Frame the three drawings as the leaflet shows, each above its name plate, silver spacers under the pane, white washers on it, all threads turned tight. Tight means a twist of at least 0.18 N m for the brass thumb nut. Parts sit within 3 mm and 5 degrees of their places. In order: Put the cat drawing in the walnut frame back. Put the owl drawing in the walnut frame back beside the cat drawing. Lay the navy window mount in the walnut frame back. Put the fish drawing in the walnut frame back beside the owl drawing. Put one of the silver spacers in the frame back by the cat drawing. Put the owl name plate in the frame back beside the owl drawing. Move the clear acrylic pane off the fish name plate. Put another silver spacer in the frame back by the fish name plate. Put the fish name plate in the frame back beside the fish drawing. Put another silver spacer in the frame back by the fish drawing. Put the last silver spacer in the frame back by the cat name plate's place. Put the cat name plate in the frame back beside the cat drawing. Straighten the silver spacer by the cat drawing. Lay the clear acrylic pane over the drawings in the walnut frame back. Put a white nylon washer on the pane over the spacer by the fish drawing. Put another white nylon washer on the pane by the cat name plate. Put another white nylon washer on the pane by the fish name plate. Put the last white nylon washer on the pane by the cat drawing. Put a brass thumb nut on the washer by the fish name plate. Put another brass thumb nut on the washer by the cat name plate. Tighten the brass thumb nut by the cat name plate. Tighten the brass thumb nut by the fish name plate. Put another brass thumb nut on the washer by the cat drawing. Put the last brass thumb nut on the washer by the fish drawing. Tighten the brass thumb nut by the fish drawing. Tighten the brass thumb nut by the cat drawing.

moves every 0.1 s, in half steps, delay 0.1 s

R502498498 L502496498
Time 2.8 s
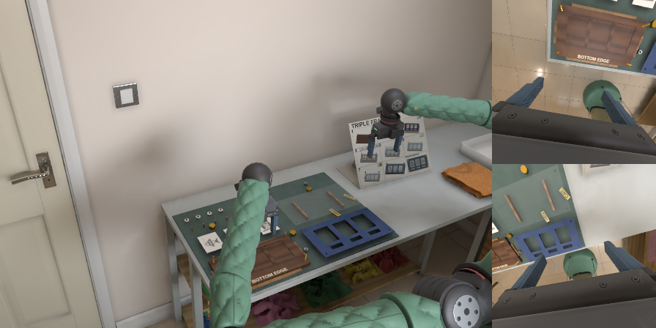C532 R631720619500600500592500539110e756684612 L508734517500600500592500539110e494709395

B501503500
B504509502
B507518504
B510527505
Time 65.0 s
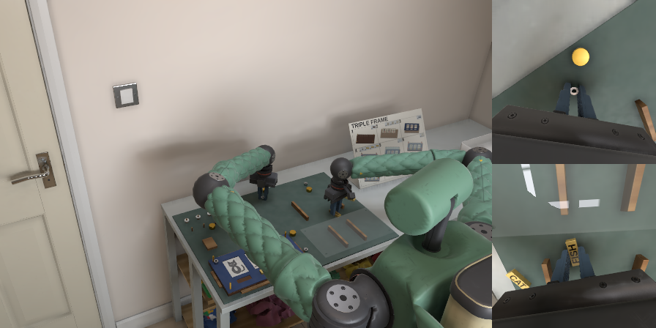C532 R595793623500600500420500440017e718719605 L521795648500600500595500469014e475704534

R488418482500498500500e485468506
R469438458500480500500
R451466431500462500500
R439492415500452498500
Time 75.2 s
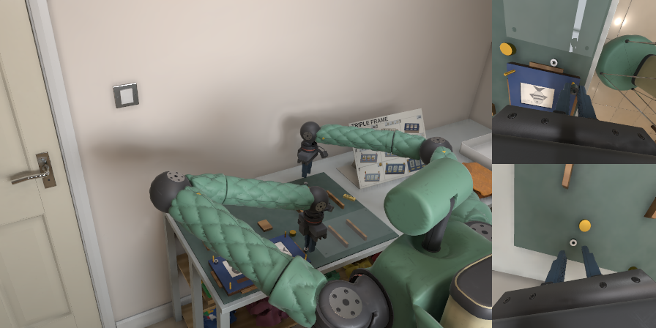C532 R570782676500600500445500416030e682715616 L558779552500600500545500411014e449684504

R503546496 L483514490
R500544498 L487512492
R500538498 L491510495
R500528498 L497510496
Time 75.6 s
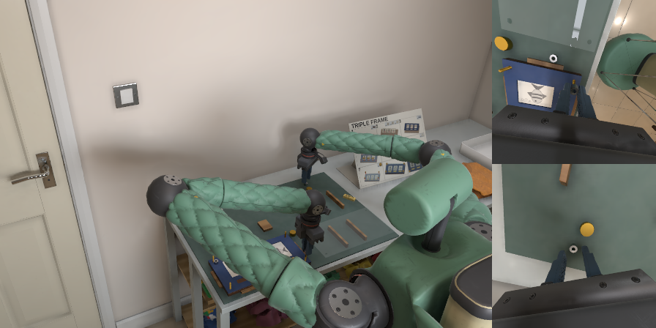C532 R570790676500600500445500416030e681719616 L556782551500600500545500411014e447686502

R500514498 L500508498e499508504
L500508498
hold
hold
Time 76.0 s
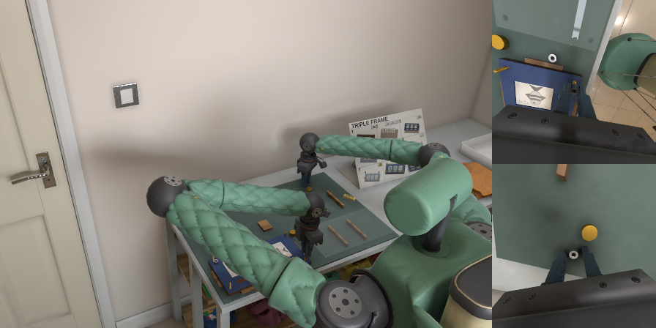C532 R570795676500600500445500416030e681721616 L555784551500600500545500411014e447687502

hold
R501496496500500500481
hold
R500496498
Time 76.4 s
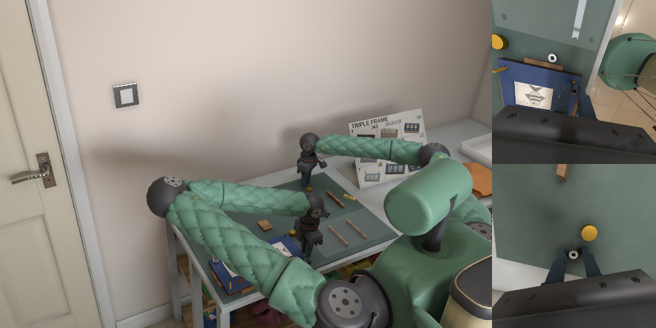C532 R570795676500600500445500416024e681721616 L555784551500600500545500411014e447687502

hold
R498496498502500500495
R498496498502500500495
hold
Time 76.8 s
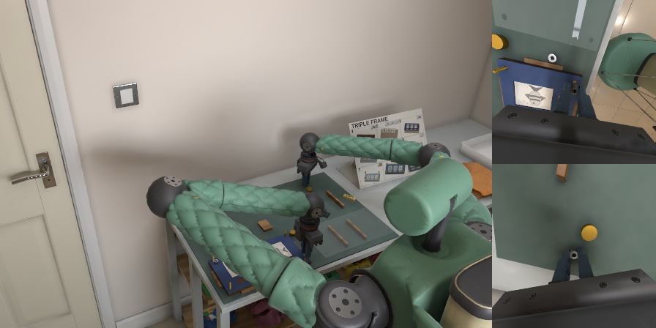C532 R570795676500600500445500416014e681721616 L555784551500600500545500411014e447687502

R500496498
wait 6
R500496498
hold
hold
R500470498e486490502 L500512498
R501444496 L500524498
R497420492 L501528496
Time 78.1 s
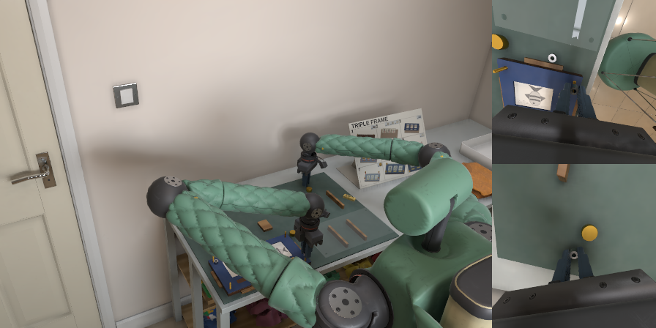C532 R571793676500600500445500416014e682720616 L555785551500600500545500411014e447687503

R495420479498498500500 L501522496
R485434448498488500500 L498512498
R475464416500478500500 L498502498500500500511
R470484395500474500500
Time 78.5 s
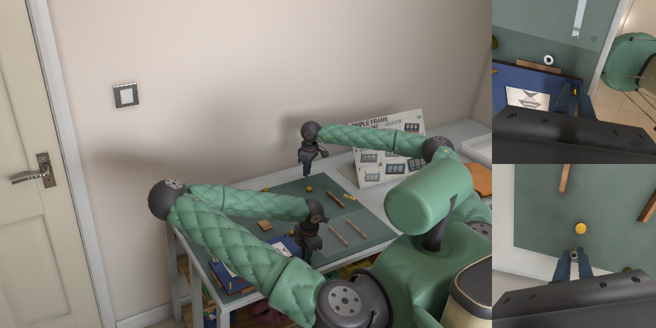C532 R569779671500600500448500414014e683714616 L555790551500600500545500411014e447691504

R467494389500472500500 L500494498
R467500387500472500500e486502502 L500474498
R467500387498474500500e479500503 L496452497500500500504
R467498387498474500500 L483436494
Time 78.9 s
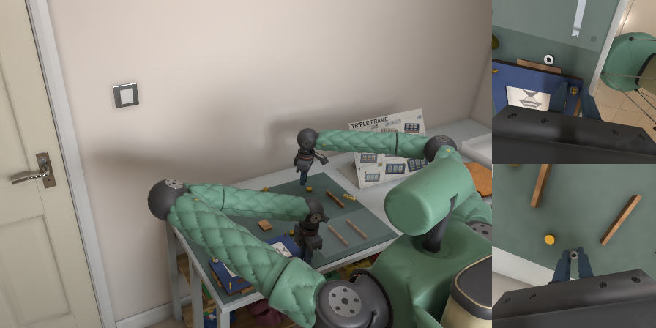C532 R563777649500600501466501406014e685713615 L555789551500600500545500411025e447690504

R467498387500474500500 L465432489e474466450
R467500387500474500500 L434452481e460482426
R467498389498474500500 L410474476e446500406
R467498389498472500500 L397492472e441516395
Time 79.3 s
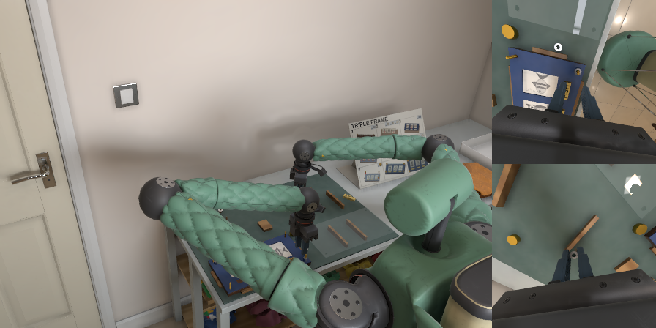C532 R556778626500600501484501401014e682712616 L548777549500600500545500411029e442683493

R467500387500472500500 L395494472e446518394
R469500389500474500500 L397494472e450520392
R468498393498474500500 L399492472e460520396
R473500400498476500500 L399494472e464522394
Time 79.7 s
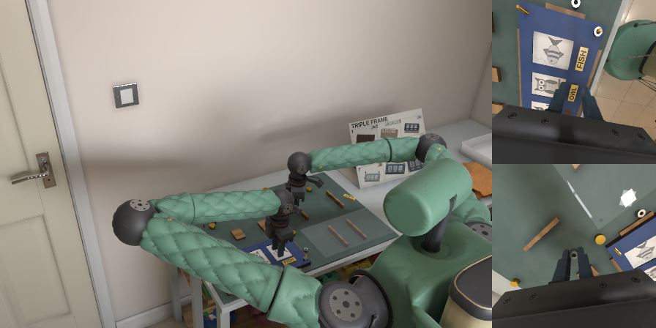C532 R549778603500600501503501400014e675712617 L527775543501600500545500411029e431685470

R476498412500478500500 L401494474e469522399
R483498433500484500500 L410494476e478522412
R488498454500490500500 L424494480e484516427
R497500477 L443494486
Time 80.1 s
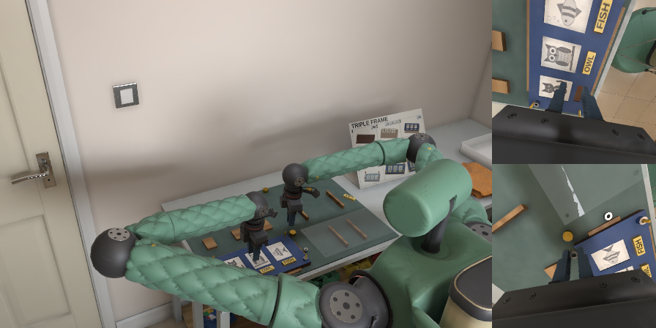C532 R544778585500600501519501402014e665712617 L506775538501600500545500411029e424689447

R501498492 L463494491
L482496496
L494498497
hold
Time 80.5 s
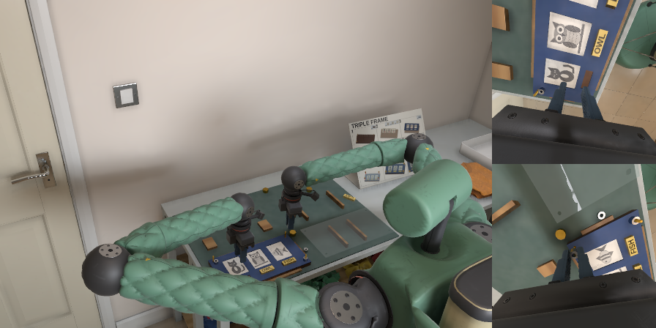C532 R543778582500600500520500402014e664712617 L497774536500600500545500411029e422691438

hold
hold
hold
L504496501
R506498501 L506496501
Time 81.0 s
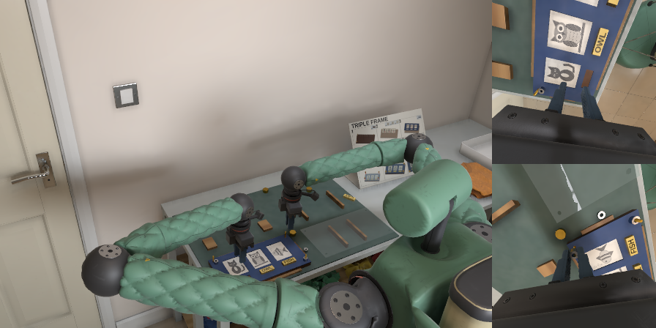C532 R543778582500600500520500402014e664712617 L496775536500600500545500411029e422691438

L506496501
hold
hold
hold
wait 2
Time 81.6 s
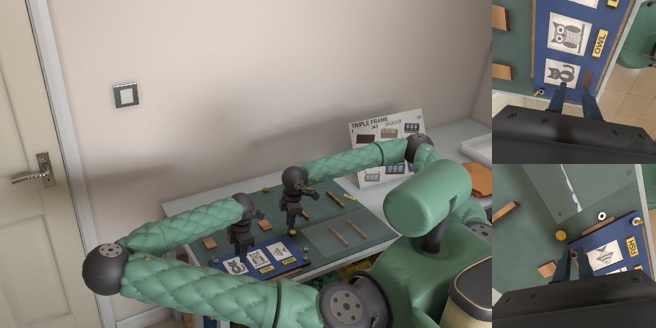C532 R543778583500600500520500402014e664712617 L497774536500600500545500411029e422691438

hold
R494504499
R486512496
R482516496
R486514496
R492510497
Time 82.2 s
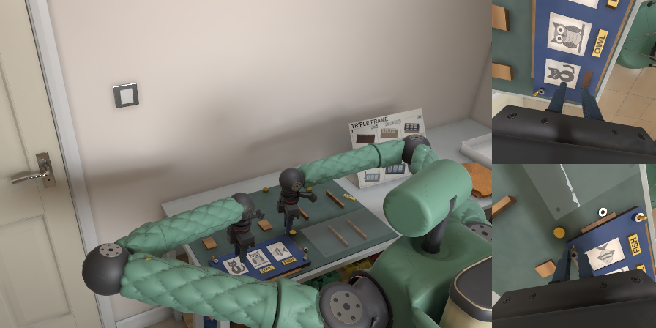C532 R541781582500600500520500402014e661714617 L497774536500600500545500411029e422691438

R498510498
R502510500
R504508501
R502504498
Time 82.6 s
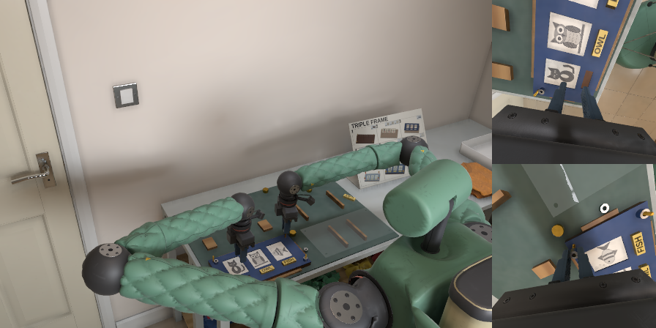C532 R540784582500600500520500402014e660715617 L497774536500600500545500411029e422691438

R502500498
hold
hold
R502510500
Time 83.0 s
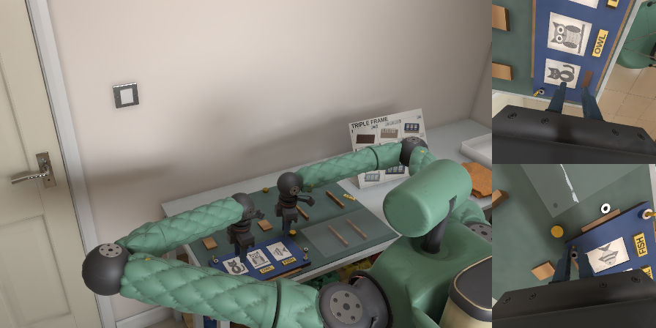C532 R540784582500600500520500402014e660716617 L497774536500600500545500411029e422691438

R502522500
R502526498
R502520498
R502512498
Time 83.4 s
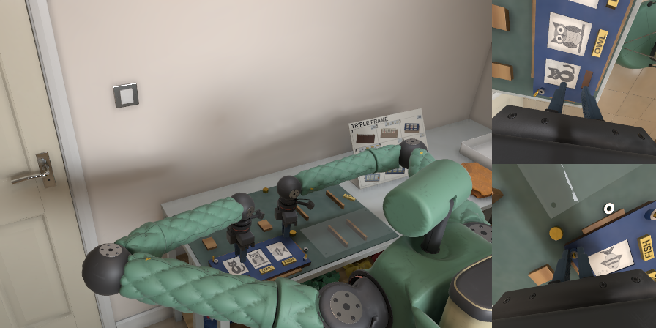C532 R540789582500600500520500402014e660718617 L497774536500600500545500411029e422691438

R502502498500498500511
hold
hold
hold
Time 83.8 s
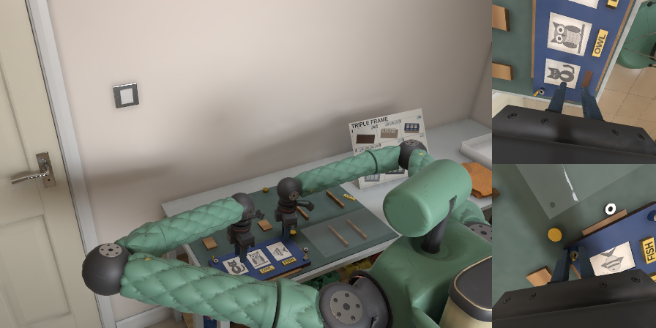C532 R540790582500600500521500402025e660719617 L497774536500600500545500411029e422691438

R502494500
R502472500
R504448503500502502506e500478500 L506498501
R520434515500506502500e522470501 L527500512
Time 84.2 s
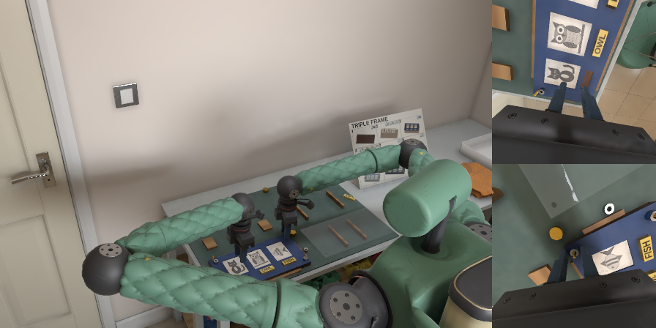C532 R540787582500600500521500402031e660718617 L497774536500600500545500411029e422691438

R540438532500512500500e545472498 L551502523
R563464555498518500500e569486497 L580506539e519494601
R579490569498524500500 L597510547e530490623
R587498576500528500500 L604504554e538480634
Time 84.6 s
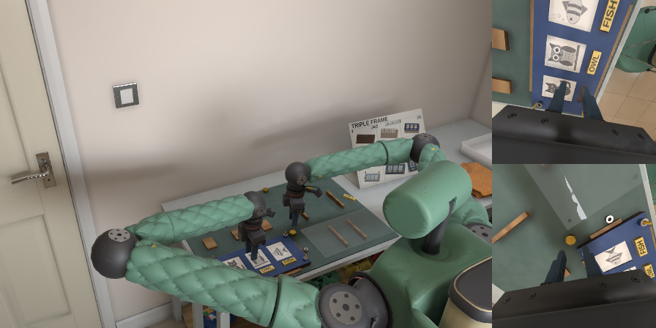C532 R549777590500600500511500401031e670712617 L509776542500600500545500411029e425689450

R589506575500528500500 L606510551e543494633
R585502572500526500500 L604510550e547500627
R585502576500526500500 L606510551e555502629
R585504574500526500500 L604510550e558504621
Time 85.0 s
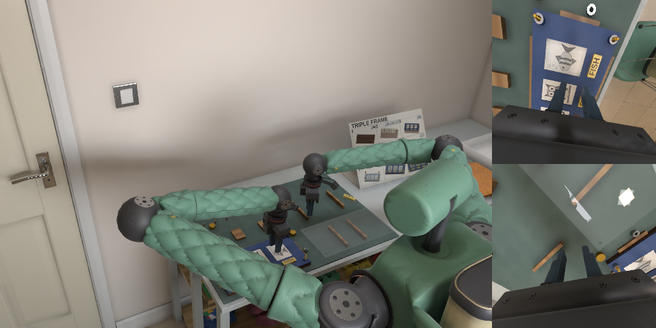C532 R566778606499600499492499400031e690712614 L530778553500600500545500411029e433686477

R587504576502528500500 L604508550e565506618
R585504574502526498500 L593508545e561510601
R585502574500526498500 L583508540e559512589
R581500573500526500500 L560504530
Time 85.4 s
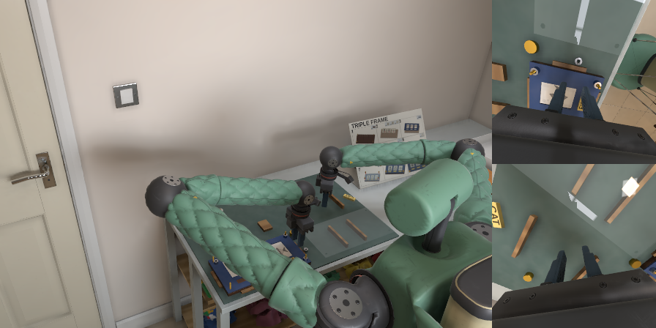C532 R584780623500600500473500404031e708713609 L551781563500600499545500411029e447685501

R581502573500526500500 L542502520
R581502571500526498500 L519498509
R581502571502526498500e543506480
R576502567502524500500e537504481
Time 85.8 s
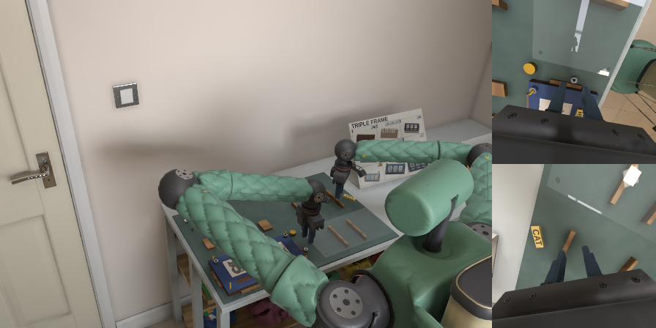C532 R602781638500600499455499411031e721715604 L559781567500600500545500411029e454686510

R567500559502522500500e526502485
R551502543500516500500e517504490
R534498529500512500500
R516496514
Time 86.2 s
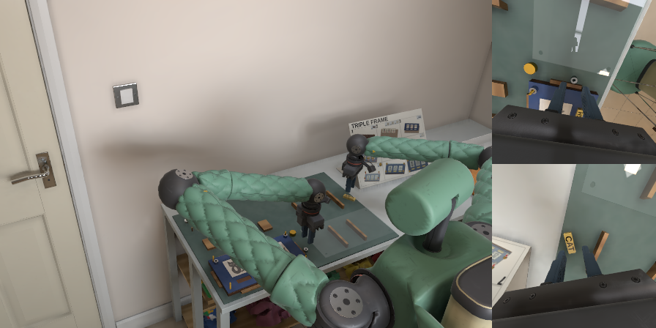C532 R615782650499600499443499418031e730714599 L559781567500600500545500411029e453686510

hold
hold
hold
hold
hold
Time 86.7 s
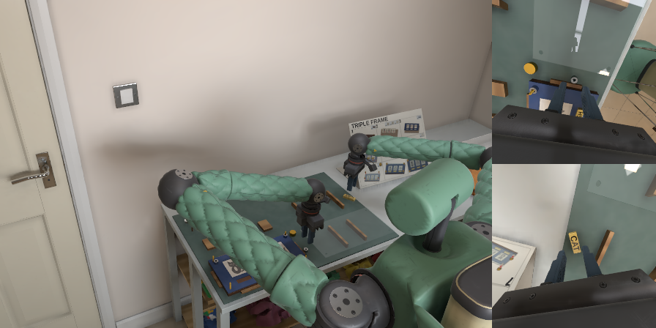C532 R616782651499600500441499419031e731714599 L558781567500600500545500411029e453686510

R497496496 L497498496
R495496495
hold
hold
hold
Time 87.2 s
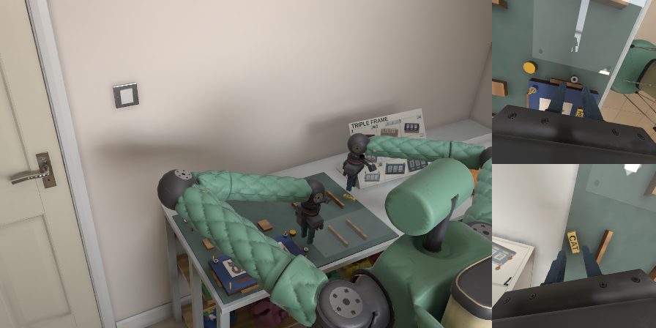C532 R615782651499600500441499419031e731714599 L558782567500600500545500411029e453686510

L498518498
L499538496
L499548496
L498544498502500500500e506528515
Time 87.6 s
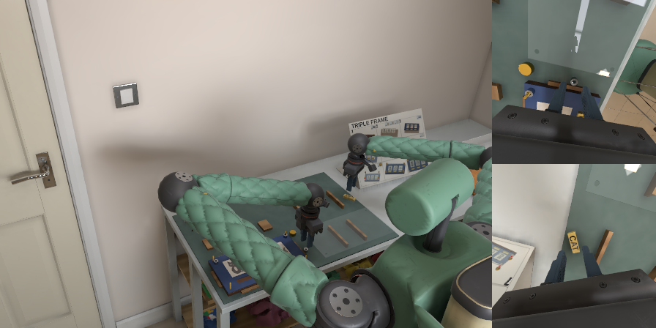C532 R615782651499600500441499419031e731714599 L558787567500600500545500411029e453689511

L501538496
L501528496
L500514498
hold
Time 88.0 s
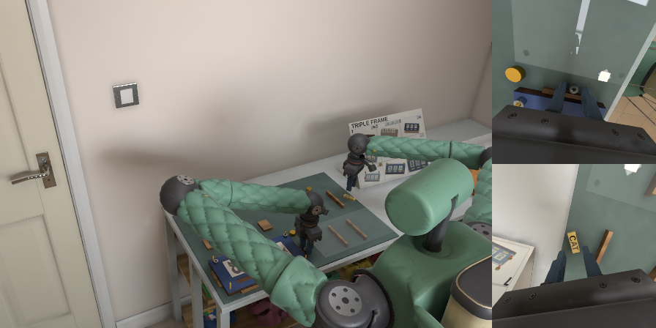C532 R615782651499600500441499419031e731715599 L558795567500600500545500411029e454693512

hold
L498498498500500500482
hold
hold
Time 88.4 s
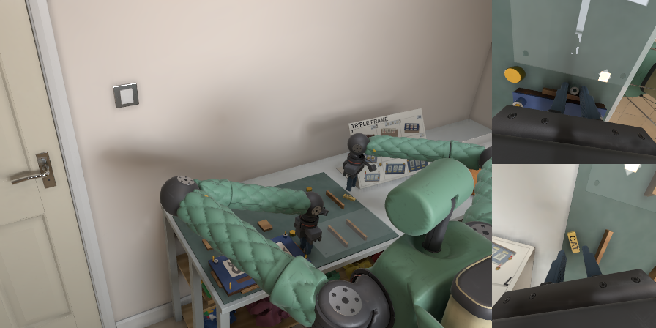C532 R615782651499600500441499419031e731714599 L558795567500600500545500411015e454694513

L501496496500500500494
hold
hold
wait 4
R498496498500514500534 L500474498
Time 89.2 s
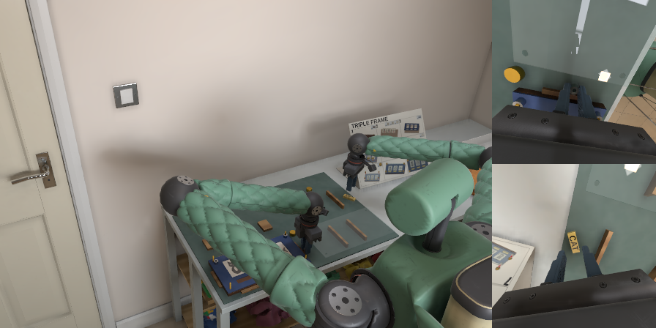C532 R615782651499600500441499419031e731715599 L558795567500600500545500411015e454693513

R498496498500532498500 L498446498
R499496496500552498500 L495422495e496462483
R499496496500568500500 L487420488500498500500e489462474
R498496498500578500500 L462438471500490500500e467472449
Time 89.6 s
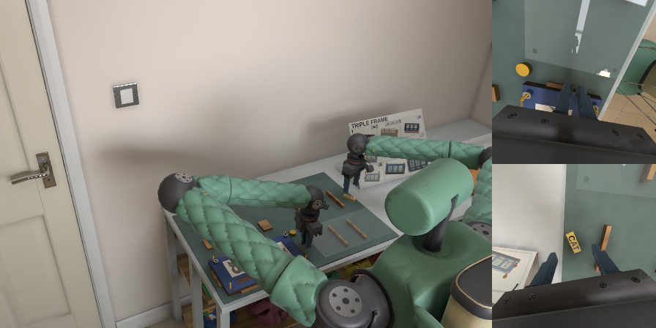C532 R615782651500600499426500433065e730715599 L557786567500600500545500411015e453688510

R498496498500586500500 L432462450500484500500e448488424
R496496497500588500500 L412484438500480500500e436500407
R496496497500586500500 L410496433500480500500e440510405
R498496498500584498500 L408500433500480500500e441512397
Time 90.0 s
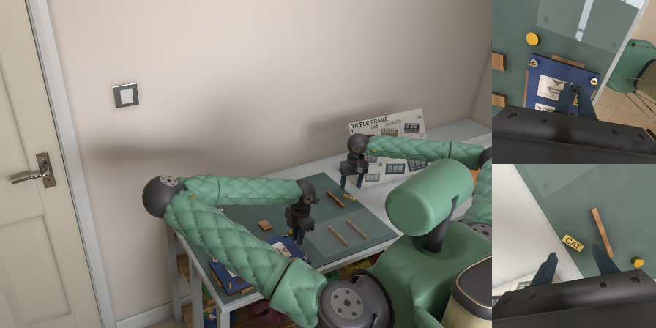C532 R615782651499600500401499485065e730715599 L546777558500600501553501416015e443684495

R500496498500576498500 L410502433500480500500e446516394
R500496498500564500500 L410500435500480500500e452516391
R498498498500552500500 L410500435498480500500
R498498498500538500500 L410500435498480500500
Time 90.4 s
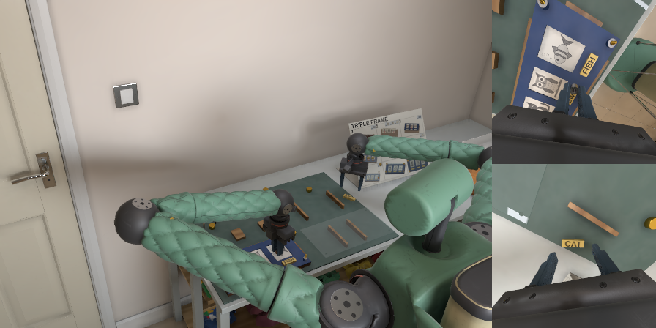C532 R615782651500600500408500540065e730715599 L527778545500600501565501424015e431685471

R498496498500526500500 L406502433500478502500e464526376
R500496498500514500500 L408502433500480502500e470526375
L412500436500480500500e480528378
L419500441500482500500
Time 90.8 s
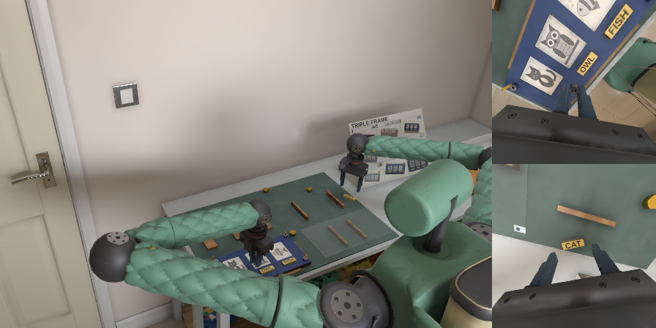C532 R614782651500600499418500558065e730715599 L508778531500600501576500435015e423691443

L428500448500484500500
L445500458500488502500
L463498473498492502500
L482498487
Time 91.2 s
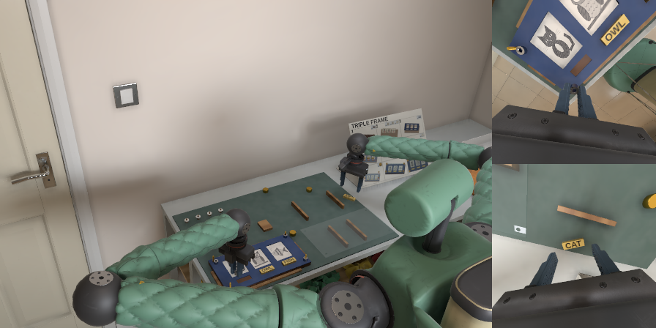C532 R615782650500600499418500558065e730715599 L493779521500600501583500444015e421697420

L493498495500498500500
hold
R500496498 L502496498
hold
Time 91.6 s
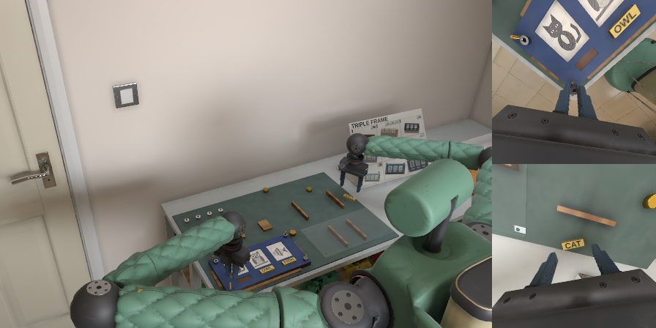C532 R614782651500600499418500558065e730715599 L490779519500600500584500446015e421698416

hold
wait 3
R502498498 L502498500
hold
hold
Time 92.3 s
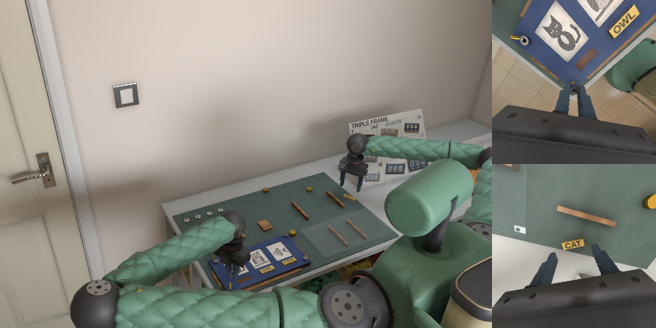C532 R614782651500600499418500558065e730715599 L490779519500600500584500446015e421698416

hold
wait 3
R504514499 L497504492
R506534499 L494512485
R506544499 L492514485
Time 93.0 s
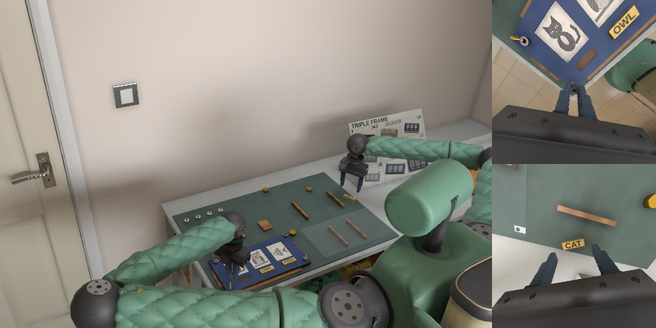C532 R615783651500600499418500558065e730716599 L490779519500600500584500446015e421698416

R504542501 L492512487
R502536500502500500500e489508507 L495512491
R500528498 L499510496e499496508
R500514498 L500510498
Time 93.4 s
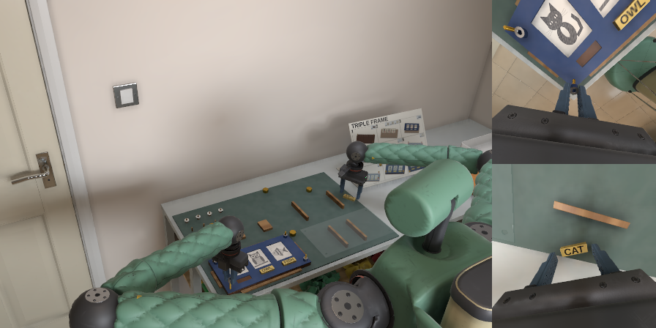C532 R616792651500600500418500558065e730718599 L489782516500600500584500446015e421701413

L500506500
L500506498
L500500498
hold
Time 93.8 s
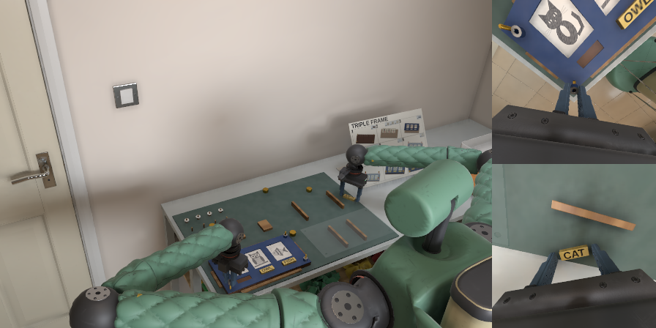C532 R616794651500600500418500558065e730718599 L488784517500600500584500446015e421700413

R500496498500500500482
hold
hold
hold
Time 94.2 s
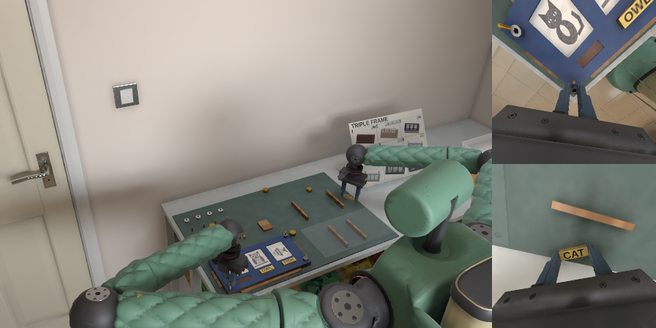C532 R615794651500600500418500558051e730718599 L488784516500600500584500446015e421700413

hold
R500496498500500500494
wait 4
R502472500 L502510498
R500444498 L502522498
R495422491500498500500 L500526498
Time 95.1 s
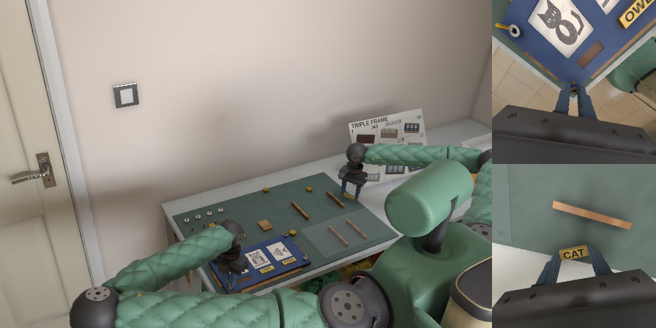C532 R616791651500600500418500558051e730718599 L489786516500600500584500446015e421701414

R486420482500492500500 L498522498
R465442461500466500500 L500512498
R446470440500436500500 L500502498500500500511
R430492422500420498500e452494526 L500498498
